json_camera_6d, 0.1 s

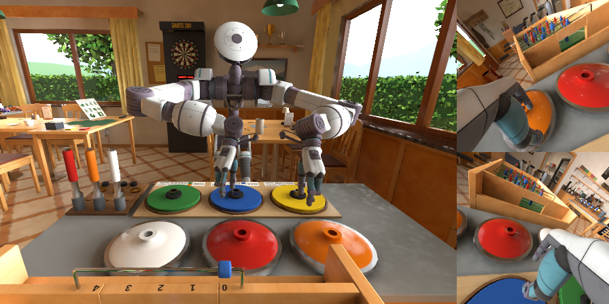R -3 145 854, 6 97 25, -48 25 -84, 36, tips 21 19 153, 21 96 155, 9 54 93. L 270 151 762, -7 95 30, -4 -30 95, 35, tips 21 -20 153, 21 -96 155, 8 -54 93. Base. Camera 505, 1 -96 -29
{"right": {"position": [-0.003, 0.145, 0.854], "rotation": [0.876, 0.074, -0.476, -0.478, 0.249, -0.842], "gripper": 0.036, "thumb": [0.021, 0.019, 0.153], "index": [0.021, 0.096, 0.155], "middle": [0.009, 0.054, 0.093]}, "left": {"position": [0.270, 0.151, 0.762], "rotation": [-0.997, -0.056, -0.061, -0.041, -0.301, 0.953], "gripper": 0.035, "thumb": [0.021, -0.020, 0.153], "index": [0.021, -0.096, 0.155], "middle": [0.008, -0.054, 0.093]}, "base": [0.000, 0.000, 0.000]}

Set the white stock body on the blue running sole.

{"right": {"position": [-0.054, 0.151, 0.840], "rotation": [0.867, 0.070, -0.493, -0.494, 0.246, -0.834], "gripper": 0.036, "thumb": [0.021, 0.019, 0.153], "index": [0.021, 0.096, 0.155], "middle": [0.008, 0.054, 0.094]}, "left": {"position": [0.217, 0.163, 0.742], "rotation": [-0.997, -0.080, -0.022, 0.002, -0.298, 0.954], "gripper": 0.035, "thumb": [0.021, -0.020, 0.153], "index": [0.021, -0.096, 0.155], "middle": [0.008, -0.054, 0.093]}, "base": [0.000, 0.000, 0.000]}
